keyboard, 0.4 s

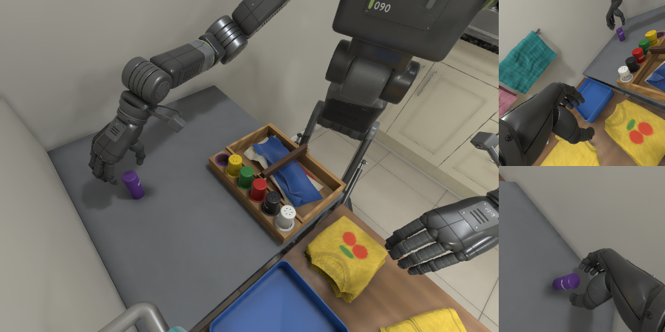R -249 501 367, -11 99 8, -61 0 -79, 55, tips 15 12 124, 21 82 126, 4 82 125, -13 82 121, -27 84 109. L 316 415 171, -17 99 -5, 94 17 28, 55, tips 15 -12 124, 21 -82 125, 4 -82 125, -13 -83 122, -27 -85 109. Base. Camera 608, 6 78 62, 100 -8 0

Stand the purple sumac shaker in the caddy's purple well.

R> d2 f2
